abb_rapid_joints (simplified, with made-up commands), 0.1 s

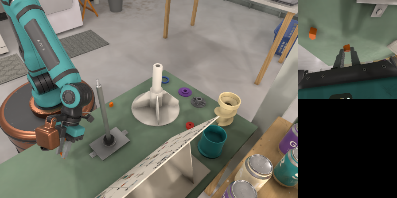R joints 17 5 122 -45 49 100, 608 -293 44, 2 -57 -82, 100 4 0, 20. Base. Camera 1092 -475 724, -39 61 -69, 84 55 2
MoveAbsJ [16.9,5.4,122.1,-45.5,49.4,100.4], v10, fine, tool0;
g_MoveTo 19.6;
Set_base [0.0,0.0,0.0];

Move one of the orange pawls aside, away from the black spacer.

MoveAbsJ [16.8,5.7,122.4,-45.8,49.1,101.0], v20, fine, tool0;
g_MoveTo 17.1;
